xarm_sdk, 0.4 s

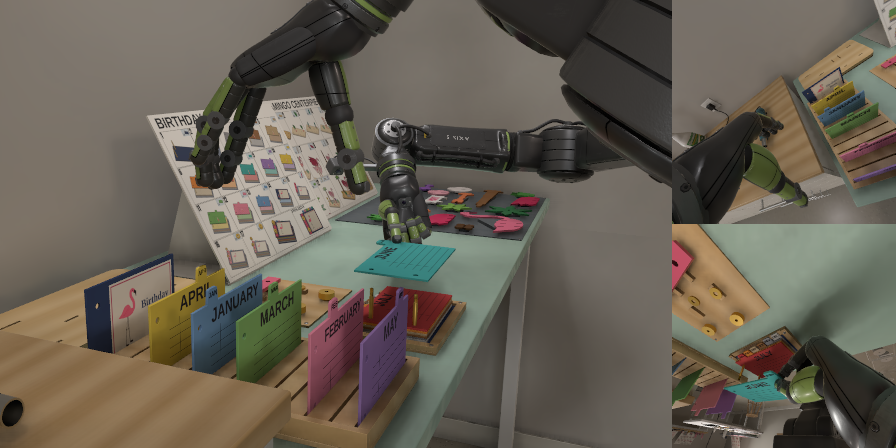R 456 -226 69, -25 96 -12, -16 -17 -97, 0, tips 15 40 124, 17 52 126, 6 45 63, -10 43 56, -22 42 51. L 457 239 240, 0 0 -100, -100 0 0, 96, tips 15 12 123, 21 -106 124, 4 -106 125, -13 -107 122, -28 -104 102. Base. Camera 261 763 331, 27 -93 -23, -96 -29 2
right.set_servo_cartesian([455.6, -226.3, 68.9, -97.3, 11.0, 13.0])
right.set_gripper_position(0)
right.move_thumb(14.7, 40.3, 123.8)
right.move_index(16.5, 51.7, 125.7)
right.move_middle(6.0, 44.6, 62.7)
right.move_ring(-10.5, 42.6, 55.7)
right.move_little(-22.1, 42.0, 50.5)
left.set_servo_cartesian([456.8, 238.7, 240.2, 179.9, 0.0, -90.0])
left.set_gripper_position(850)
left.move_thumb(15.1, 12.0, 123.1)
left.move_index(21.1, -105.6, 124.2)
left.move_middle(4.0, -106.2, 125.3)
left.move_ring(-12.5, -106.9, 121.5)
left.move_little(-28.1, -104.4, 102.2)
base.move(0.0, 0.0, 0.0)

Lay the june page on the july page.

right.set_servo_cartesian([455.9, -224.9, 67.6, -97.5, 11.1, 13.0])
right.set_gripper_position(1)
right.move_thumb(20.3, 64.5, 112.7)
right.move_index(21.7, 26.8, 113.4)
right.move_middle(6.1, 44.7, 62.7)
right.move_ring(-10.7, 42.9, 55.4)
right.move_little(-21.4, 41.2, 51.1)
base.move(-0.1, 0.2, 0.0)
